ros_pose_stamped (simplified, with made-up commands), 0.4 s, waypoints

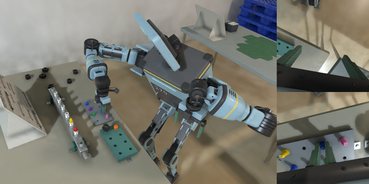R 419 -244 29, -1 1 -100, 26 97 0, 13. L 382 290 257, 0 1 -100, 0 100 1, 110. Base. Camera 1110 589 994, -62 -51 -60, -68 73 8
right_pose: {position: {x: 0.4187, y: -0.2443, z: 0.0285}, orientation: {x: -0.131, y: -0.991, z: -0.002, w: 0.004}}
right_gripper: {position: 0.0125}
left_pose: {position: {x: 0.3817, y: 0.2904, z: 0.2567}, orientation: {x: 0.000, y: -1.000, z: -0.003, w: 0.001}}
left_gripper: {position: 0.1100}
base: {forward: 0.0000, left: 0.0000, turn_left: 0.000}

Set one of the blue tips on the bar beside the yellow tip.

right_pose: {position: {x: 0.4207, y: -0.2454, z: 0.0436}, orientation: {x: -0.139, y: -0.990, z: -0.002, w: 0.004}}
right_gripper: {position: 0.0094}
left_pose: {position: {x: 0.3820, y: 0.2903, z: 0.2570}, orientation: {x: 0.000, y: -1.000, z: 0.001, w: 0.001}}
base: {forward: -0.0003, left: -0.0003, turn_left: 0.000}
